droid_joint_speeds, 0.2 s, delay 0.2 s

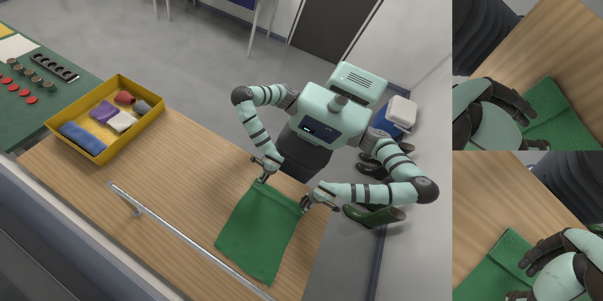R joints 121 55 -109 113 130 -67 -83, 464 -113 897, 56 -1 -83, -81 18 -55, 28, tips 13 19 105, 18 59 105, 4 59 105. L joints 121 56 -110 112 130 -66 -86, 467 116 897, 56 -1 -83, 82 16 55, 27, tips 12 -19 105, 18 -59 105, 3 -59 105. Torso joints 178. Base. Camera 941 -118 1832, -48 -21 -85, -53 84 10

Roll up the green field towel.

[-0.01, -0.01, 0.00, -0.02, 0.00, 0.00, -0.01, 0.65, 0.000, 0.000, 0.000, 0.000, 0.000, 0.000, 0.000, 0.000, 0.000, -0.01, -0.01, 0.00, -0.02, 0.01, 0.00, -0.01, 0.66, 0.000, 0.000, 0.000, 0.000, 0.000, 0.000, 0.000, 0.000, 0.000, 0.001, 0.000, 0.000, 0.00]
